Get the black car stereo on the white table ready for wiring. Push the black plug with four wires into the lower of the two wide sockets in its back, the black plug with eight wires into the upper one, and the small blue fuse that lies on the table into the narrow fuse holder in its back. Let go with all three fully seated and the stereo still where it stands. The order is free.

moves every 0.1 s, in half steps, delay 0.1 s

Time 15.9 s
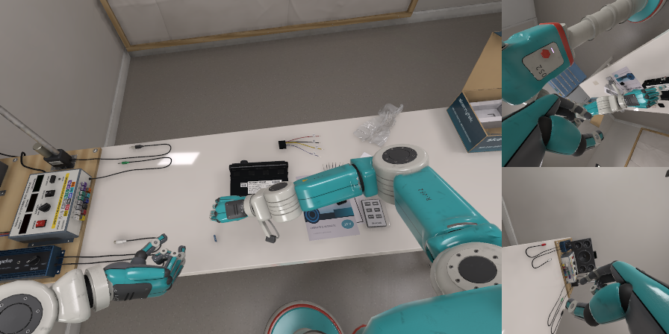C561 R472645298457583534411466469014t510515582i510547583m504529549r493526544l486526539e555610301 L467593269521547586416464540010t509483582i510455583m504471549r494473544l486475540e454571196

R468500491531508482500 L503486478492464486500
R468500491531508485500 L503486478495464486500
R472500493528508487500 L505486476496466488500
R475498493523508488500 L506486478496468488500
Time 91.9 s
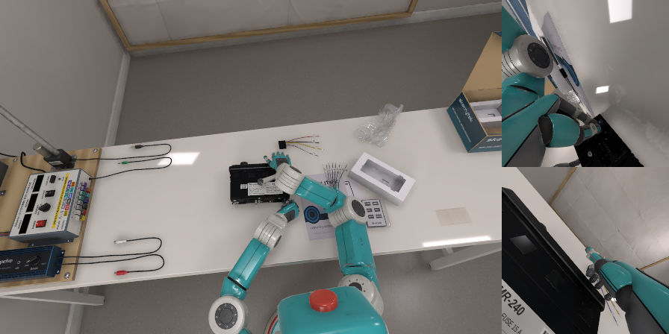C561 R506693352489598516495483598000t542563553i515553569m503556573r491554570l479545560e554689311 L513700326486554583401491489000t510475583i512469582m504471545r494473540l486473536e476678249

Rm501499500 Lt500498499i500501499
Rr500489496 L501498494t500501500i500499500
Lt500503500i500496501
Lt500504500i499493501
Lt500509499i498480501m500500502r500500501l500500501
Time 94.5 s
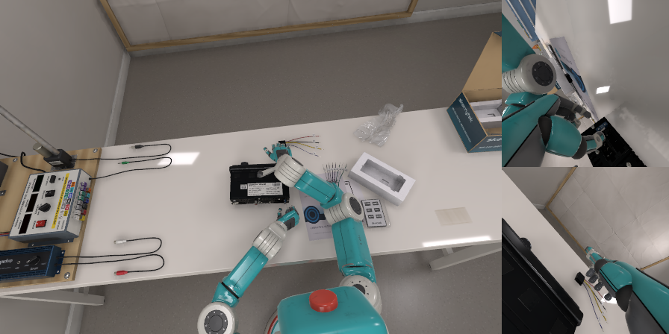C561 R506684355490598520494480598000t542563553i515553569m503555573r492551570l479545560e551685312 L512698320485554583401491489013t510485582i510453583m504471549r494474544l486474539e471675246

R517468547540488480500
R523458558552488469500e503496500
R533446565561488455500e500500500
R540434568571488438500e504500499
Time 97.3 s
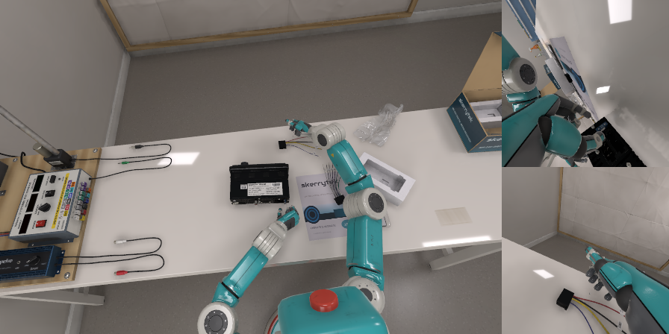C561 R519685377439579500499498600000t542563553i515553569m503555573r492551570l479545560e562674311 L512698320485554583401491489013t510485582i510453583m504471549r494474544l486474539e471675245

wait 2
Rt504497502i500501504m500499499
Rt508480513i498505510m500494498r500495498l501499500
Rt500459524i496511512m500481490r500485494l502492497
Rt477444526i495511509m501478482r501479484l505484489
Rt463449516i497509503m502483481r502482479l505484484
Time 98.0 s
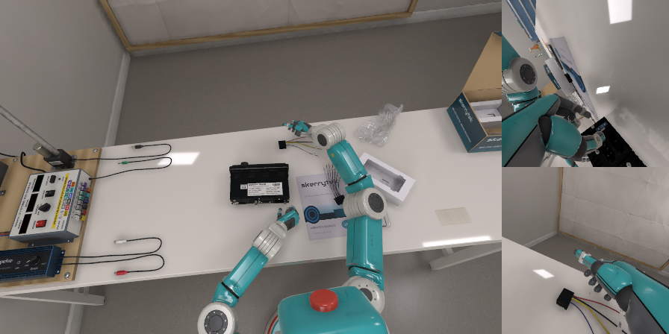C561 R519685377439579500499498600000t549544566i513560579m502547570r491545568l480542559e562674311 L512698320485554583401491489013t510485582i510453583m504471549r494474544l486474539e471675245

Rt470466505i499504500l506490484
Rr501497491
Rt493494498m500498497r500499496
Rt496502500i500497501r500499497l501500498 L501498494t500498500i500502499
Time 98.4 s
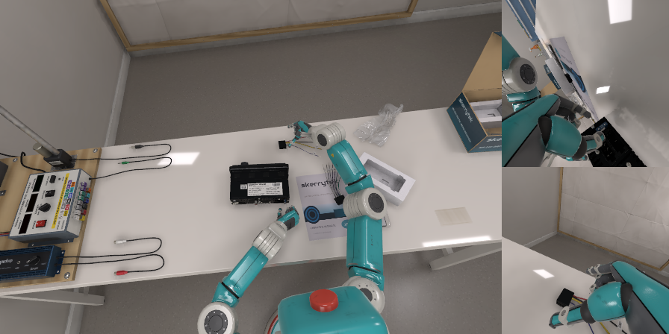C561 R519685377439579500499498600045t514494582i510569582m504530551r493527547l485526541e562674311 L512698320485554583401491489013t510485582i510453583m504471549r494474544l486474539e471675245

R498504497t497508501i500489501 L488486487t500496499i501507498
R497512500m500500499 L471472474t500498500i500501500
R496520501t499506500i499497499 L455466456t500497500i500503500
R494524502t500504500i500499500 L442470441t501492498i501508498m500500498r500500498l500499499
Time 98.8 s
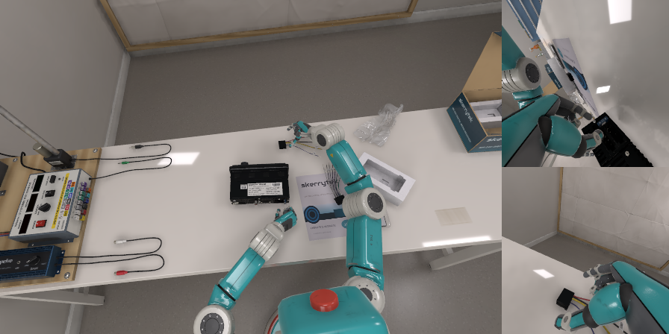C561 R519686378439579500499499600035t510499582i510559583m504528549r493526544l486526539e561675311 L509695318485554583401491489008t510482581i510457582m504471549r494474544l486474539e468674243

R494524502i500499500 L435476428t500501500i500499500m500500501r499500500l501500500
R495522504t500503500i500493500r500500499 L432484424m500500501l500500501
R497520502501500502500t500501500i500499500 L432488421l500500501
R496520501 L432490421
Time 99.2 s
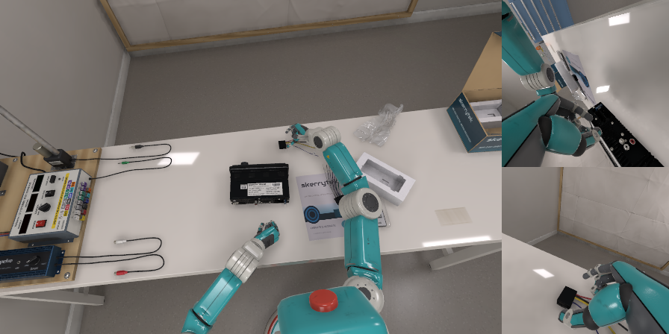C561 R517691379439579500499498600029t510504582i510557583m504529549r493526544l486526539e559676312 L496690305485553583401491489007t510481581i510457582m504471549r493474543l486474539e455673230

R497518500t500499500i500503500 L436490423e468506419
R497516500 L441490429e477508425
R497512500 L448490439e485510432
R497510500 L454492447
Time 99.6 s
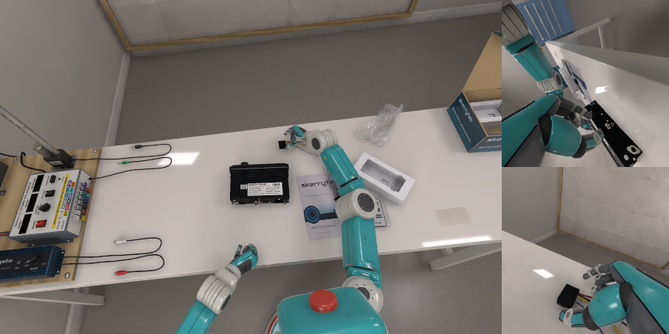C561 R516696381439579500498498600030t510504582i510558583m504529549r493526543l486526539e557678312 L482688289485553583401491489010t510483582i510455582m504471549r493474544l486474540e448674212

R499508498 L462494456
R499508498 L470496462
L481496477
hold
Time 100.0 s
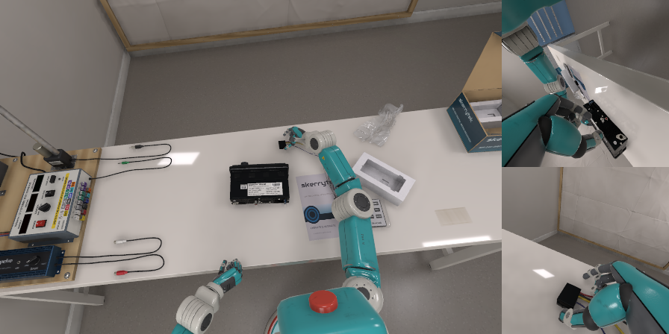C561 R516698382439579500499498600030t510503582i510558583m504529549r493526543l486526539e555678312 L473687280486553583401491489010t510483582i510455582m504471549r493474544l486474540e446676201

hold
hold
hold
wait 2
R501498492
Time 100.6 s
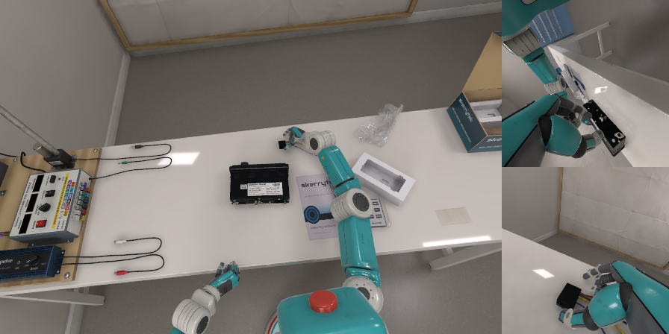C561 R516698382439579501499498600030t510503582i510558583m504529549r493526543l486526539e554678312 L472687279485554583401491489010t510483582i510455582m504471549r493474544l486474540e446676200

hold
L502498499
R501498494498500501500
L500500497
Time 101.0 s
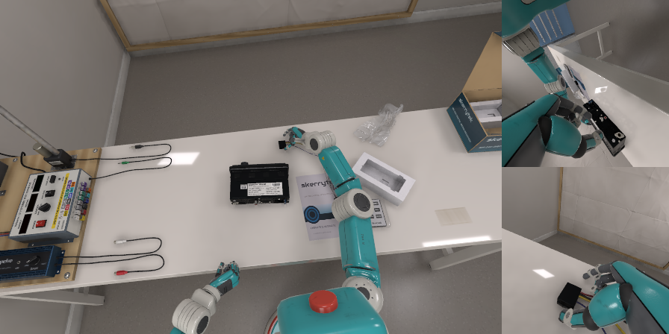C561 R516698382438579500499498600030t510503582i510558583m504529549r493526543l486526539e555678312 L472687279485554583401491489010t510483582i510455582m504471549r493474544l486474540e446676200

R500502493
R497512492
R497518492502500499500
R497516492
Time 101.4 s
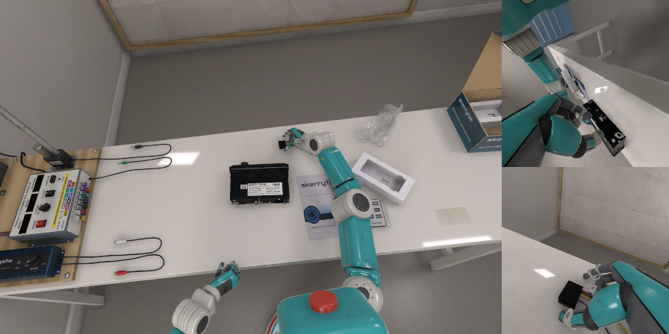C561 R515701381438579500499499600030t510503582i510558583m504529549r493526543l486526539e555679312 L472687279485554583401491489010t510483582i510455582m504471549r493474544l486474540e446676200

R498512494
hold
hold
hold
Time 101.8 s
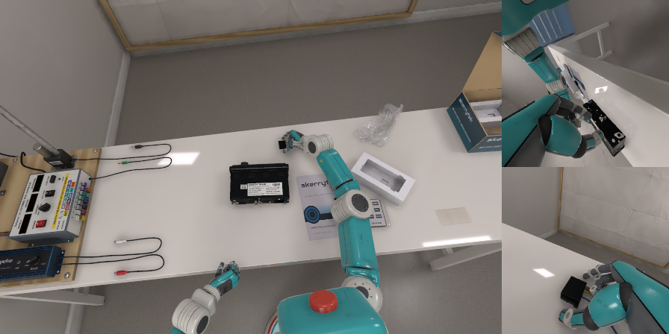C561 R515702381438579500499499600030t510503582i510558583m504529549r493526543l486526539e555680312 L472687279485554583401491489010t510483582i510455582m504471549r493474544l486474540e446676200

Rt500504500i500496500
hold
Rt500504500i500496500
Rt500504500i500495500
Ri500495500
Rt500504500i500495500
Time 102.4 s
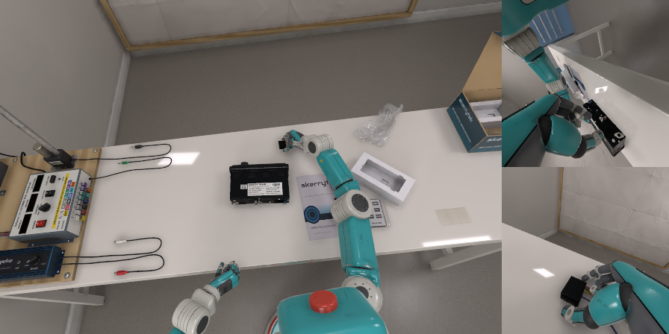C561 R515702381439579500499499600023t510508582i510553583m504529549r493526543l486526539e555680312 L472687279485554583401491489010t510483582i510455582m504471549r493474544l486474540e446676200

Rt500504500i500495500
Rt500504500i500494500
Rt500501500i500498500
Rt500507499i501493499m500500499
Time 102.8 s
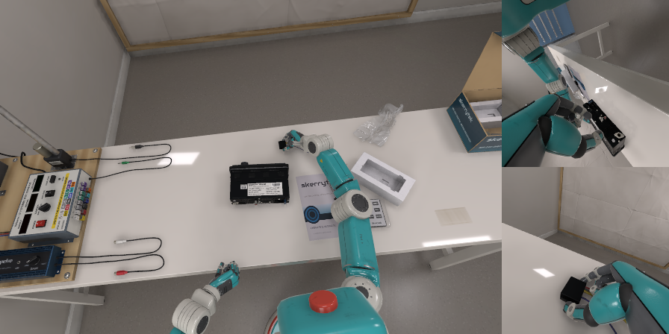C561 R515702381439579500499499600017t510511583i510548583m504529549r493526543l486526539e555680312 L472687279485554583401491489010t510483582i510455582m504471549r493474544l486474540e446676200

Rt500512498i501489497m500500498r500500498l500500498
hold
Rt501513497i501488497m500500498r500500498
Rm500500498r500500498l501500498
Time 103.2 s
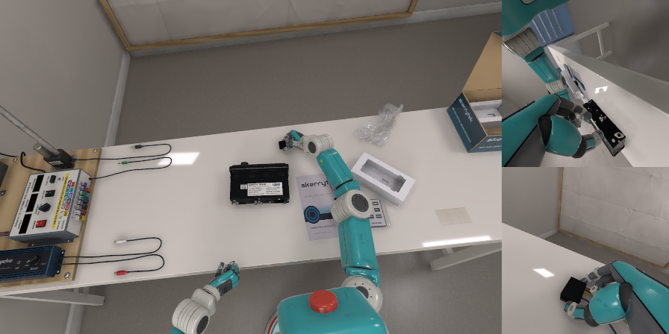C561 R515702381439579500499499600015t510512582i510547583m504529547r493526542l486526537e555680312 L472687279485554583401491489010t510483582i510455582m504471549r493474544l486474540e446676200

Rm500500498
Ri502488497m500500498r500500498
hold
R501490492m500500498r500500498l500500498
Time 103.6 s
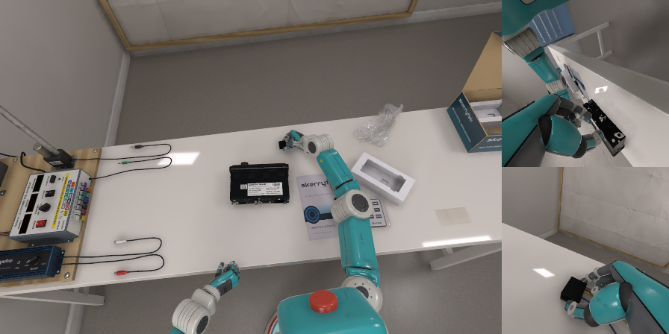C561 R515702381439579500499499600015t510513582i510547583m504529545r494526540l486526536e555680312 L472687279485554583401491489010t510483582i510455582m504471549r493474544l486474540e446676200

R503472483
R505456474
R508452467
R507458465m500501499r500501500l500501500
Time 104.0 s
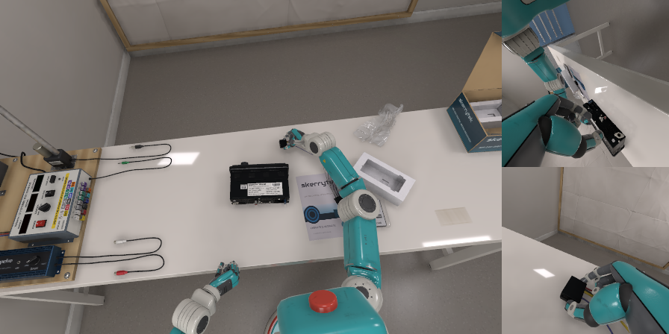C561 R515696378439579500499498600015t510513582i510547583m504529543r494526538l486526534e559679312 L472687279485554583401491489010t510483582i510455582m504471549r493474544l486474540e446676200

R506466468
R504474475
R502484486
hold
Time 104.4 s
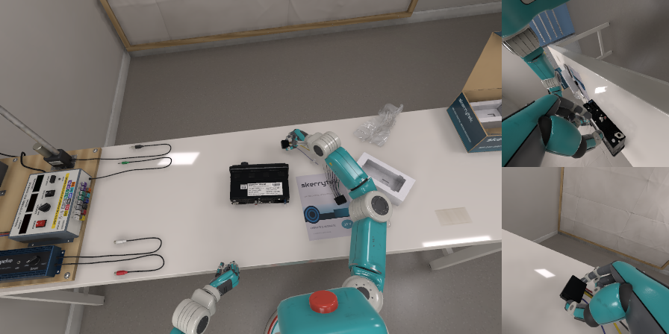C561 R516690373439579500499498600015t510513582i510547583m504530542r494527538l486527534e566677310 L472687279485554583401491489010t510483582i510455582m504471549r493474544l486474540e446676200

hold
hold
hold
hold
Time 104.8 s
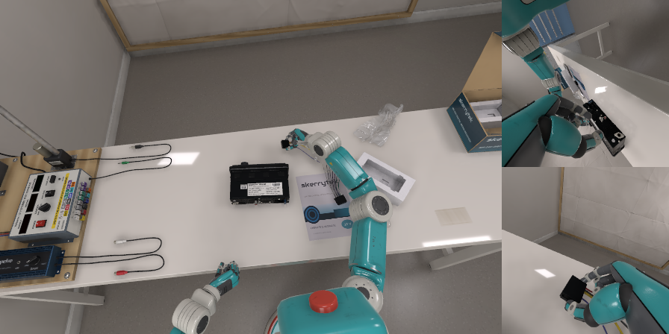C561 R516690373438579500499498600015t510513582i510547583m504530542r494527538l486527534e566677310 L472687279485554583401491489010t510483582i510455582m504471549r493474544l486474540e446676200

R500500497
hold
hold
hold
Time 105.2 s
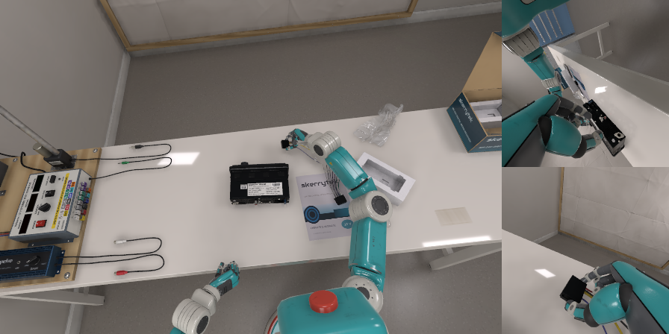C561 R516690374438579500499499600015t510513582i510547583m504530542r494527538l486527534e566677310 L472687279485554583401491489010t510483582i510455582m504471549r493474544l486474540e446676200

hold
R502492496 L500494497
R502480496e490492503 L502482496e502490506
R501466494e488480501 L502466496e503482508
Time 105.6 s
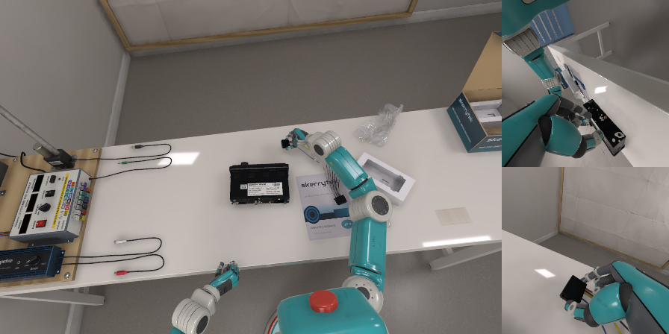C561 R517689374439579500498499600015t510513582i510547583m504530542r494527538l486527534e566677310 L472686279485554583401491489010t510483582i510455582m504471549r493474544l486474540e446676200

R501454494501500502500t502512498m500500499r500501499e487468502 L502454496501500502500e503472508
R501454494e487468502 L502456496e505472506
R500458497e487466499 L500460497e505472506
R500458497e488460501 L500458497e505468506
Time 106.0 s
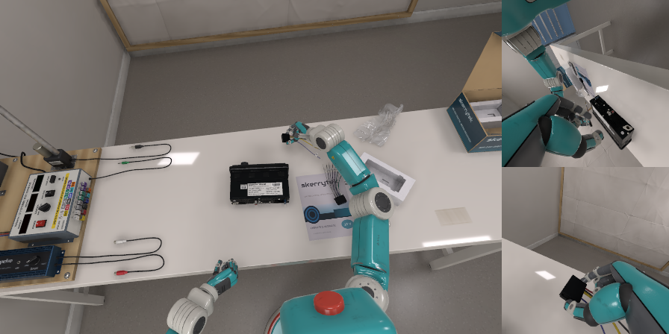C561 R517680373438578500498498600015t511513582i510547583m504530541r494528537l486527534e565671310 L472677279485553583401490489010t510483582i510455582m504471549r493474544l486474540e447670201

R499462496e490464500 L500462497e504468505
R501468494e492470499 L500470497e504472505
R502466496e490466500 L500468497e504472505
R502464496e490464500 L502464496e504470505
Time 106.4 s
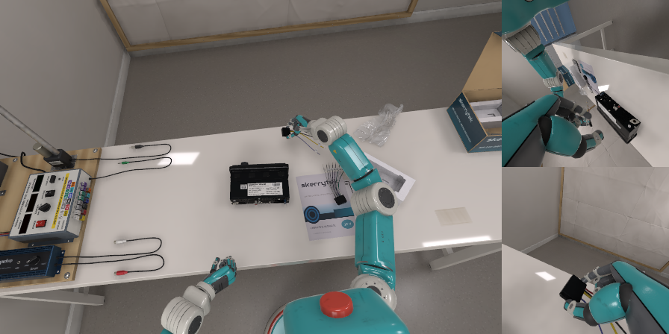C561 R517673373438578500498498600015t511513582i510547583m504530541r494528537l486527534e564664310 L472670279485553583401490489010t510483582i510455582m504471549r493474544l486474540e448664201

R501464494e490464500 L502464496e504470505
R499460496e490460500 L500460497e505468506
R499460496e488460501 L500462497e505468506
R501462494e490462500 L500462497e505468506
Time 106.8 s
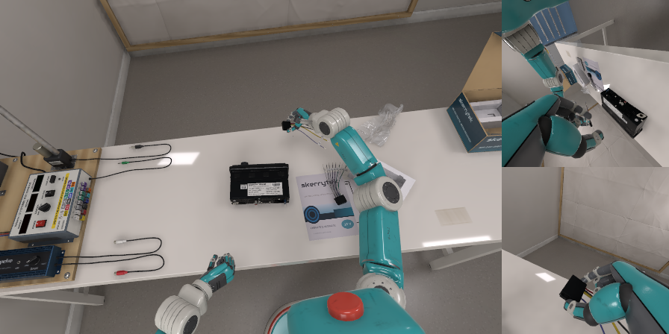C561 R516664374438578500498498600015t511513582i510547583m504530541r494528537l486527534e563654310 L472661279485553583401490489010t510483582i510455582m504471549r493474544l486474540e449655201

R501462494e490460500 L500460497e505466506
R500466497e490458500 L500466497e505468504
R499478496e490470500 L500480497e504482505
R501492494t499512498r499501500
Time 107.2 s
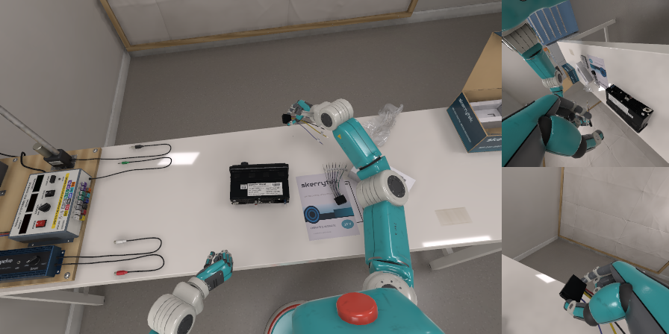C561 R516658374438578500498498600015t511513582i510547583m504530541r494528537l486527534e563647309 L472655280485553583401490489010t510483582i510455582m504471549r493474544l486474540e450650201

hold
hold
hold
Rt502512497
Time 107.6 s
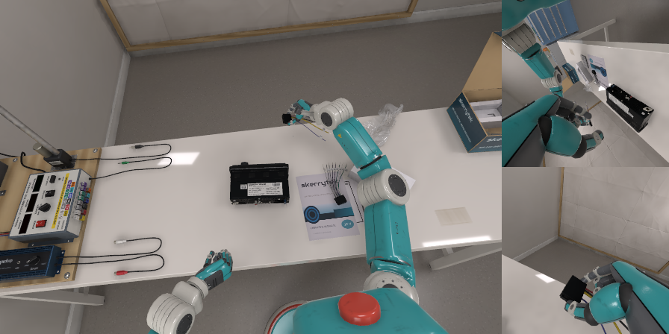C561 R516658374438578500498498600015t509513583i510547583m504530541r493528537l486527534e563646309 L472655280485553583401490489010t510483582i510455582m504471549r493474544l486474540e450649201

hold
hold
hold
hold
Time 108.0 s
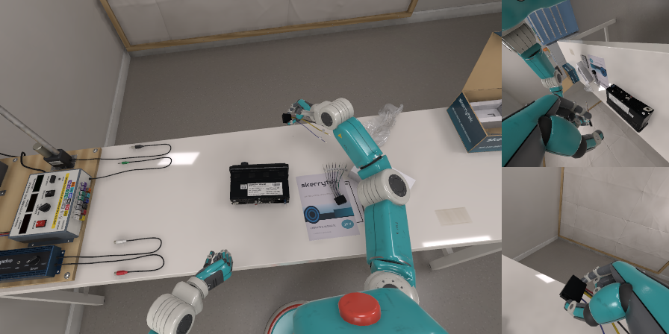C561 R517657374438578500498498600015t511513582i510547583m504530541r493528537l486527534e563646309 L472654280485553583401490489010t510483582i510455582m504471549r493474544l486474540e450649201

hold
hold
R500500480499510498500
R500504463499520498500
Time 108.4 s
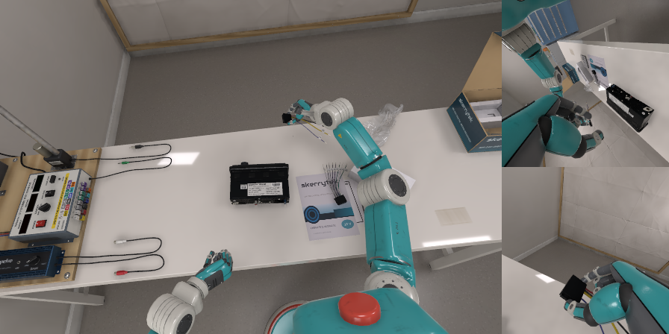C561 R516657373438578501499498600015t511513582i510547583m504530541r493528537l486527534e563646309 L472654280485553583401490489010t510483582i510455582m504471549r493474544l486474540e450649201

R501508447499528498500
R501510437499532498500
R500510433500534500500
R498510432500536500500 L496500495
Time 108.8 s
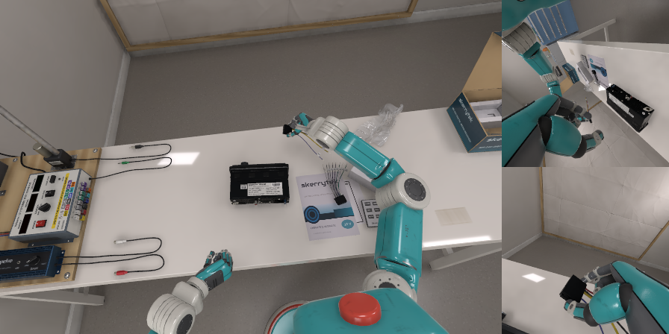C561 R516660363441580513520499598015t511513582i510547583m504530541r493528537l486527534e572646306 L472654280485553583401490489010t510483582i510455582m504471549r493474544l486474540e450649201

R498510432499538498500 L480500490
R499512431499538498500 L460498482
R499512431500538500500 L447498479
R499512431500538500500 L445498479
